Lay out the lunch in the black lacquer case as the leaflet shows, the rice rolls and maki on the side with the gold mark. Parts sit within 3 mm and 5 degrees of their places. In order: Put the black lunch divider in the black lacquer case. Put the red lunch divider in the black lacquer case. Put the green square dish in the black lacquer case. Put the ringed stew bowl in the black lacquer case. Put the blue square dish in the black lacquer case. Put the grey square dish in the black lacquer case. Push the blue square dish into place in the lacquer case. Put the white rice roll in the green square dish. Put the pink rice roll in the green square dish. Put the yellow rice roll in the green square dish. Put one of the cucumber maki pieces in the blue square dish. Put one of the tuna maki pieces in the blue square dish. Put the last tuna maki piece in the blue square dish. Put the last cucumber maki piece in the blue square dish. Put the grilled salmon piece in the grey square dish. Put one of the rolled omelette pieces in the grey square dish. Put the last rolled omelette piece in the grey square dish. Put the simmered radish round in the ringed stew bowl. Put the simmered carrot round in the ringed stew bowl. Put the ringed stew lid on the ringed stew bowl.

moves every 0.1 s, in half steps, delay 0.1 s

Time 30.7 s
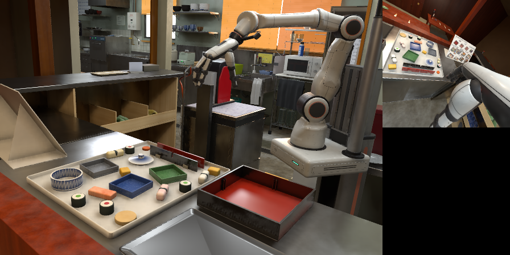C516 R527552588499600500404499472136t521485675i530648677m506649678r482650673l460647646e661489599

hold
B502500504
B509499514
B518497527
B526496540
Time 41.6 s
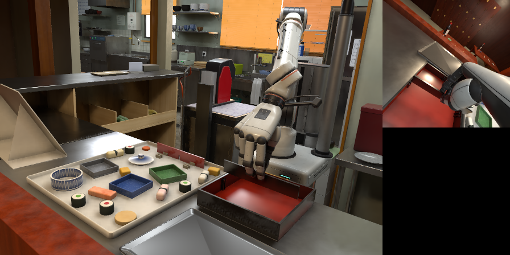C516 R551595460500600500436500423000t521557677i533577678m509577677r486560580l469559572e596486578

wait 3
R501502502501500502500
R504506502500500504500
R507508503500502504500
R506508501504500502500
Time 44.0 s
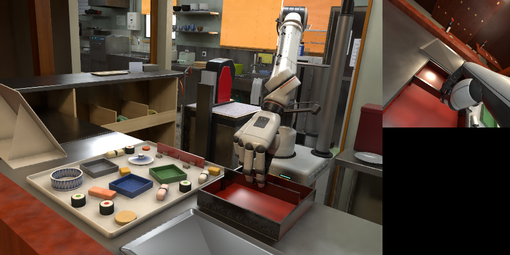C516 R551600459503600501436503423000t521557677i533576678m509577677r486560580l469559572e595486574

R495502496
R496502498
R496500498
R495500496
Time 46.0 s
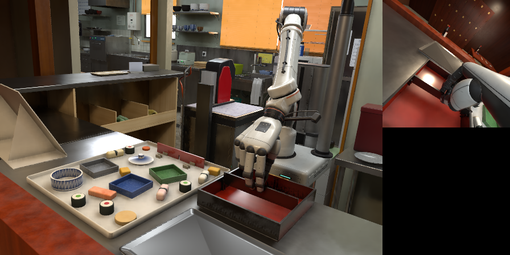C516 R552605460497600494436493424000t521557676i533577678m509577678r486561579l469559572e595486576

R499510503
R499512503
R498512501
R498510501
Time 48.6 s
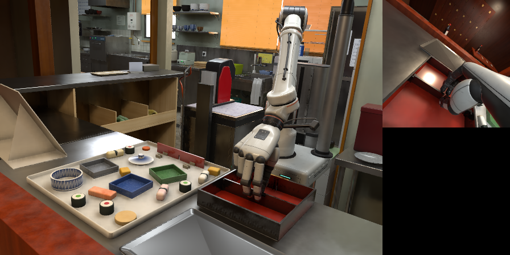C516 R552610460497600494436493423016t521548677i533585678m509585678r486558588l470555580e594486571

Rr500498504l500500503
Rr500500503
Rl500501502
Rr500501502
R499498503
hold
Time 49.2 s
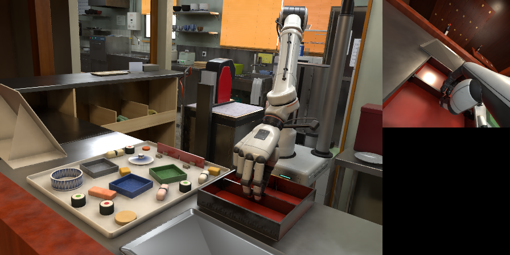C516 R552610460497600494436493423016t521548677i533585678m509585678r486556593l470555584e594486571

hold
R499476503
R495452508i500499500
R479444530502500499500t501505499i500497499m500498499r500500499
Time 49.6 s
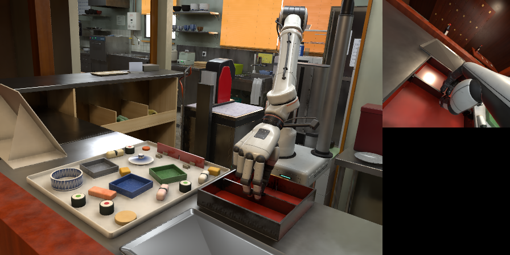C516 R551608460497600494436493424016t521548677i533585678m509585678r486557594l470555584e594486573

R461454555t500501500i500499500m500499500r499500500
R449468570t501505498i500498499m500498499r500500499
R445482575503498498500t500499500i500501500m500500501r500500501
R445490575
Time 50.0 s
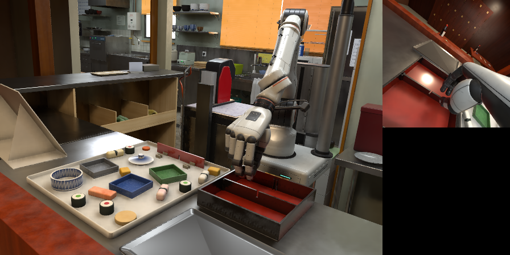C516 R544598470497600494436493424011t522551676i534583678m509584677r486557593l470555584e600487586

R447490574503500498500i500501501
R445492575
R444492576
R444496576504498500500
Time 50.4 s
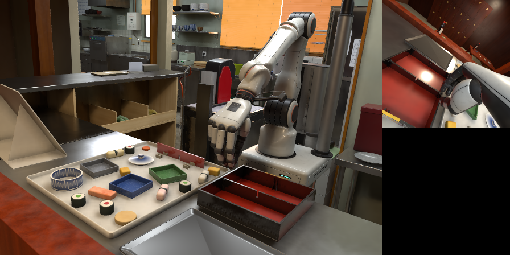C516 R532596486498600495436495423013t521550676i534584678m509584678r486557594l470555584e610489590

R438500582
R435504584
R432508588504500500500
R433510589
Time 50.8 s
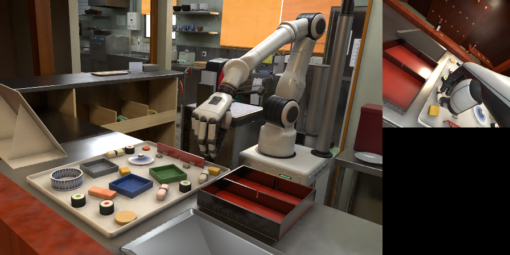C516 R519595503499600495437496423012t521550676i534584678m509584678r486557594l470555584e616490584

R432514588504500500500
R436516585
R438516582
R446514572506500498500
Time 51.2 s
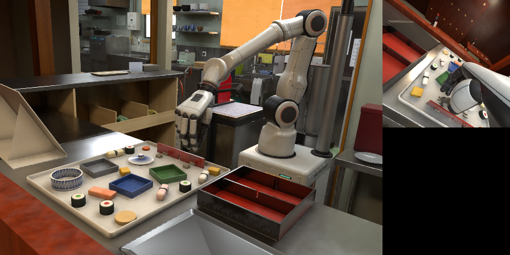C516 R504598522499600497437497423012t521550676i534584678m509584678r486557594l470555584e611488574

R460512556
R472508539
R487504520
R496502505
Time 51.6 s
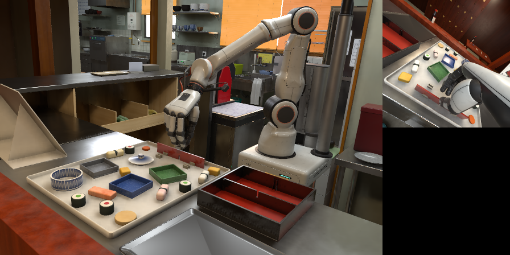C516 R494600535500600498437499423012t521550676i534584678m509584678r486557594l470555584e601486571

hold
hold
hold
hold
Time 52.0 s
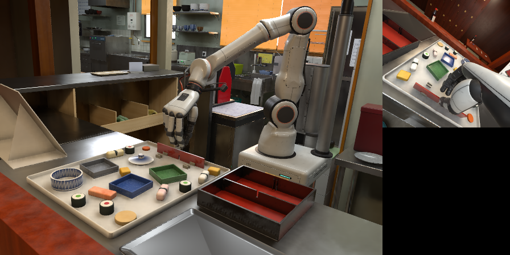C516 R494600536500600499437499423012t521550676i534584678m509584678r486557594l470555584e601486571

hold
R502500499
hold
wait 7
R508514495
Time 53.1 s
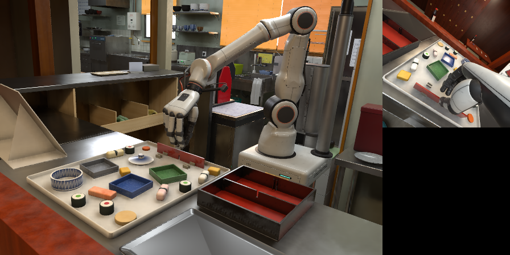C516 R494600536500600499437499423012t521550676i534584678m509584678r486557594l470555584e601486571

R514526489
R512530490
R507530496
R503528498
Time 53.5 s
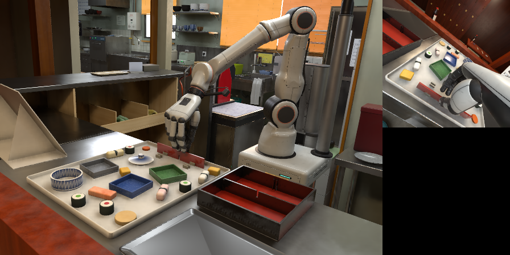C516 R496605534500600500437500423012t521550676i534584678m509584678r486557594l470555584e600486571

R502526499
R500516500
hold
hold
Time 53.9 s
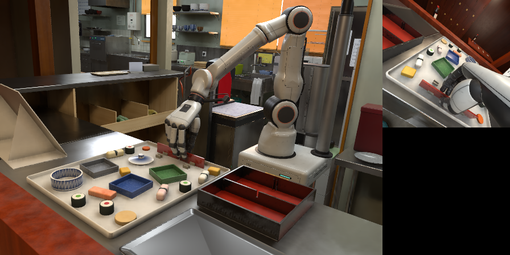C516 R496611534500600500437500423012t521550676i534584678m509584678r486557594l470555584e597486571

hold
Rt500503501i500494500m500494500
hold
Rt500504500i500493499m500494499
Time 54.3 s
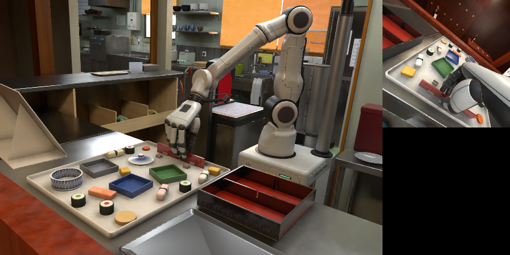C516 R496610534500600499437500423008t521551677i534581679m509581678r486557594l470555584e597486571

Rt500506500i500494500m500494500
Rt500501500i500497500m500498500
Rt501510497i499496498m499497498r500501498l501500499
Rt502519493i498492496m499493495r500500496l501501496
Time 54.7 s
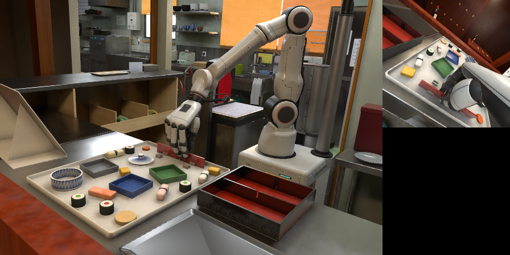C516 R496610534500600499437499423002t521553678i534576679m509576679r486557594l470555584e597486571

Rt503526490i497489495m499490494r500500496
Rt502523491i497488495r500500496l501501496
R502484499t502524491i497487495m499488495r500500496l501501497
R502460499r500500496l501501497
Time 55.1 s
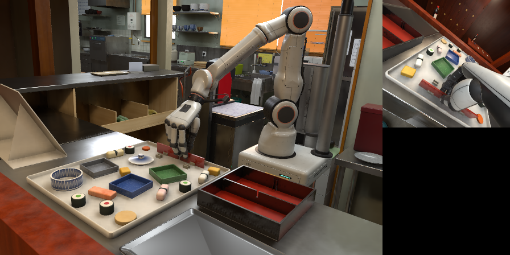C516 R496610534500600499437500423000t522556676i534576678m509576677r486557589l470557580e597486571

R510448489500494500500r500501496l500501497
R525456472500482500500r499501496l500500497
R537468458500470500500r499501496l500501497
R546478450500464500500
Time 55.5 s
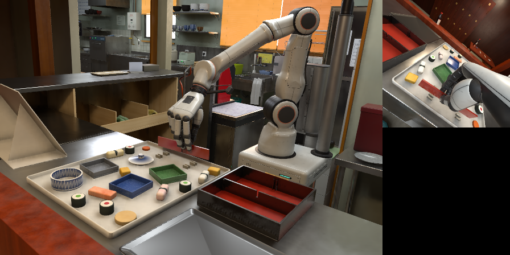C516 R500601530499600499444499417000t521556676i534576678m509576678r486558584l470558576e604486572

R549484446499462498500r500501497l500501497
R549486443498462497500
R547486444498462497500m499488494r500502498
R550486445499462498500
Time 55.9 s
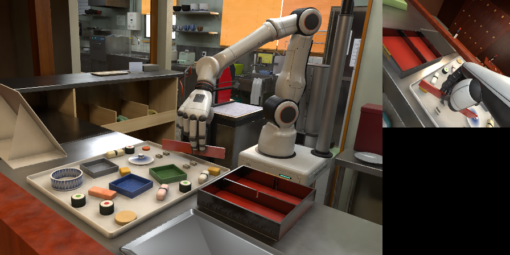C516 R510597518499600500469500405000t522556676i534576678m509576678r486558580l469559572e606487573

R549488443499462498500
R547490444498464497500r499502499
R547492444498464497500
R549492443496462498500
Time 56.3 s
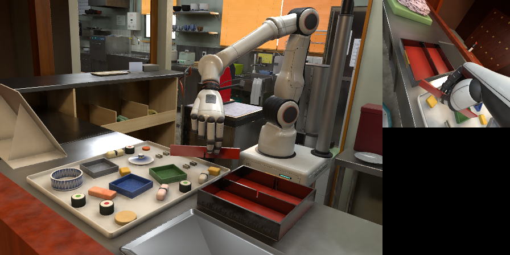C516 R521595505499600500497500400000t522556676i534576678m509576678r486561580l469559572e604486575

R550496445496462498500
R551498442498462497500
R549500443498462497500
R547500444498462497500
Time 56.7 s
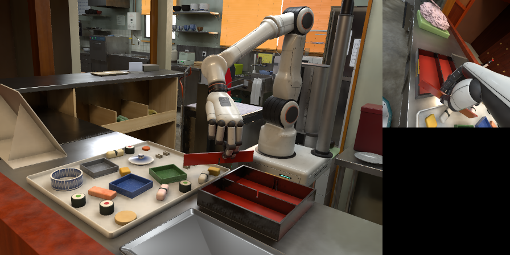C516 R532594492500600500526501403000t522556676i534576678m509576678r485561579l469559572e599486574

R550502445498462497500
R549504443498464497500
R549506443496464498500
R551506442496462498500
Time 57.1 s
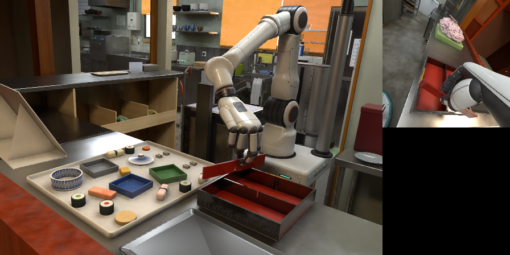C516 R543595480500600501552500415000t522556676i534576678m509576678r485561579l469559572e591486569

R549506446498464497500
R543504449499466498500
R537504458496472498500
R529502470496480498500
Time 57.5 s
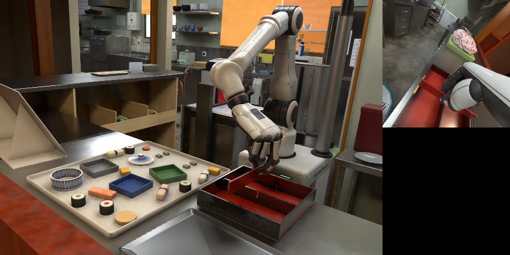C516 R554596467500600500574500433000t522556676i534576678m509576678r485561579l469559572e584487558

R515502483499488498500
R507500493
hold
hold
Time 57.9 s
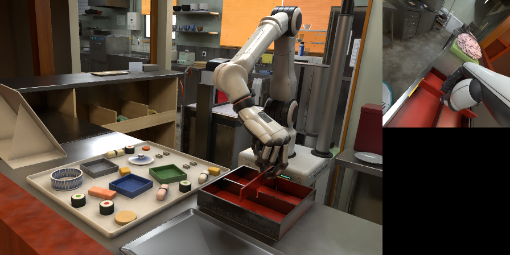C516 R557596465501600501578500437000t522556676i534576678m509576678r485561579l469559572e583488556

hold
hold
hold
R498498504
hold
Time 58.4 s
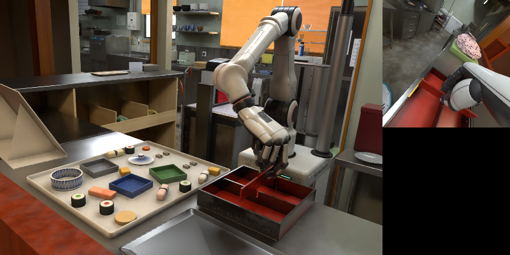C516 R557596465501600500578499437000t522556676i534576678m509576678r485561579l469559572e583488556

hold
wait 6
R499500503498500501500t503523491m498488493
R496502505496500505500
R494504506495502508500
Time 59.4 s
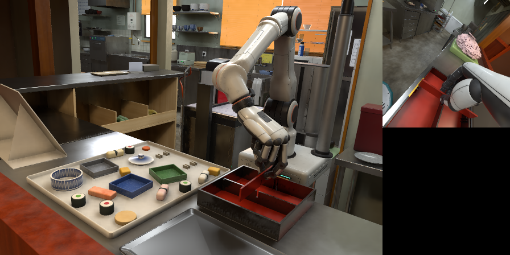C516 R556596465501600500578499437000t522556676i534576678m509576678r485561579l469559572e583488556

R493504504495502510500
R499508503498500508500
R503508501502500506500
R504506502502500506500
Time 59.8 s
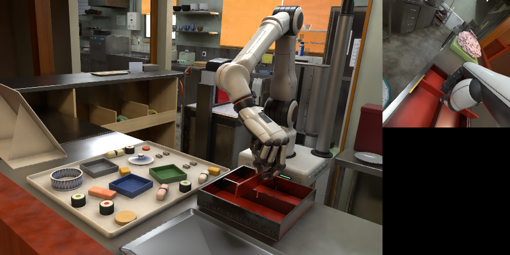C516 R555598465494600498577503437000t521555676i534576678m508576677r485561579l469559572e585487558

R507502507
R504502507502500499500
R499504503504500495500
R497508499504500495500
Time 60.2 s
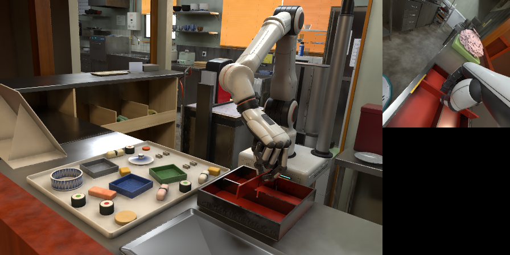C516 R556599466492600498577505437000t521555676i534576678m508576677r485561579l469559572e585487559

R498510501505500497500
R498506501
R501502502
Ri496487494m500489494
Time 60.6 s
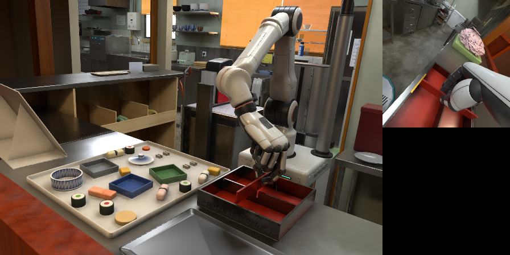C516 R555601465495600502577505437000t521555676i534576678m508576677r485561579l469559572e583488556

hold
hold
R499500503
R498500501
R500502500
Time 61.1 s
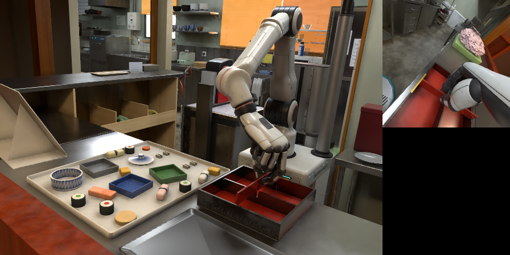C516 R555601465495600502577505437000t521555676i532576678m509576677r485561579l469559572e583488556

R503502498
R503502498
R503502498
R503500498
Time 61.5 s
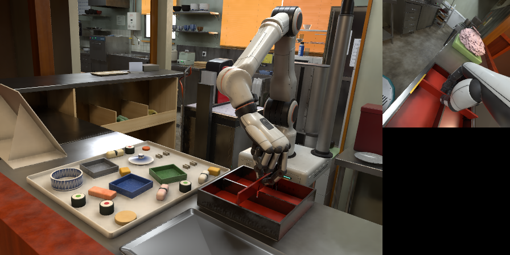C516 R556601465495600502577505437000t521555676i532576678m509576677r485561579l469559572e583488555

R505502497
R505502497
R505500497
R503500501
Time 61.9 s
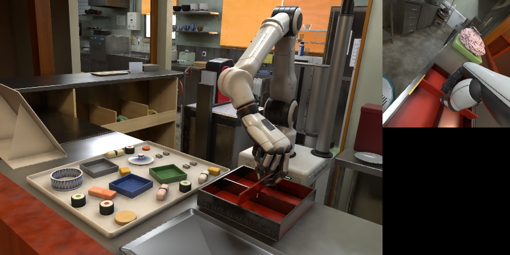C516 R557602464495600502577505437000t521555676i532576678m509576677r485561579l469559572e583488555

hold
hold
R499500503499500498500
R496500505494502494500
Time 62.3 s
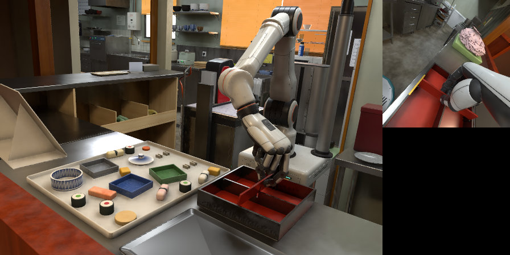C516 R557602464495600502577505437000t521555676i532576678m509576677r485561579l469559572e583488555

R493502507492502491500
R491504508491502489500
R491506508492500491500
R491506508494500494500
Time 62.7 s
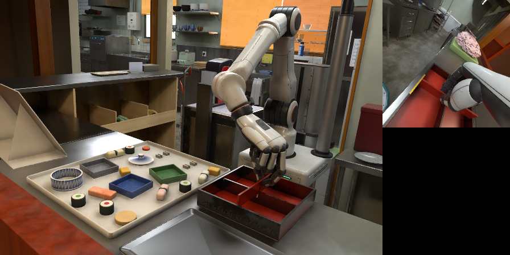C516 R556603465501600496577497436000t521555676i532576678m509576677r485561579l469559572e582488555

R498508504499500498500
R503508501504500502500
R504510500
R501510502
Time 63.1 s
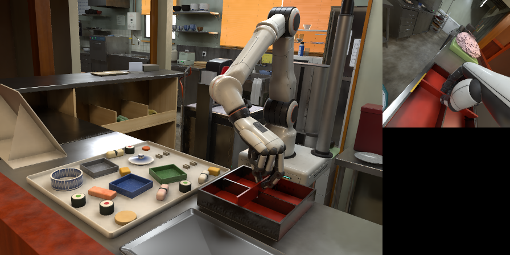C516 R555605465502600496577496436000t521555676i532576677m509576677r485561579l469559572e580488554

R499510503t503524491i498487495
R501508502
R501508502
R501510502
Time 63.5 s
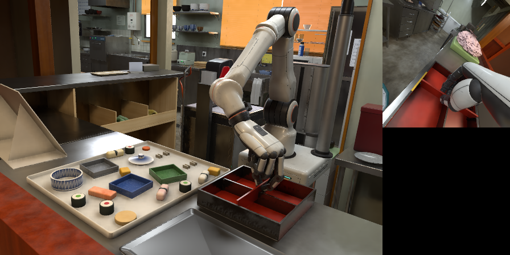C516 R556607465502600496577496436000t521555676i533576678m509576677r485561579l469559572e580489553

R499510503
R498510501498500501500
R500510500
R501508502
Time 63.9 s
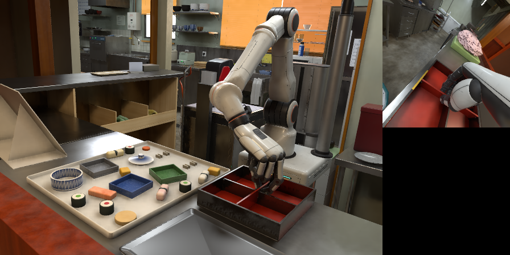C516 R555610465502600496577496436000t521555676i533576678m509576677r485561579l469559572e579489552

R501504502
hold
R499500503
hold
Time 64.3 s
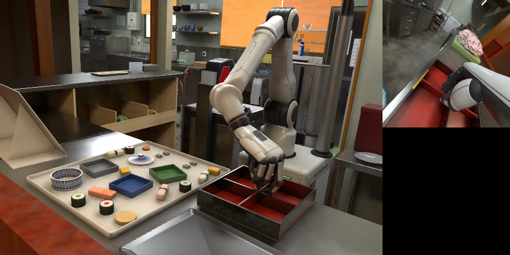C516 R555611465502600496577496436000t521555676i533576678m509576677r485561579l469559572e578489551

Rt502519493i498490496m499491495
Rt501507498i499496499m500496499
Rt500499500i500501500m500501500
Rt500499500i500501500m500501500
Rt500499500i500502500m500502500
Rt500498500i500502500m500502500
Rt500495500i500506500m500505500r500499501l500499501
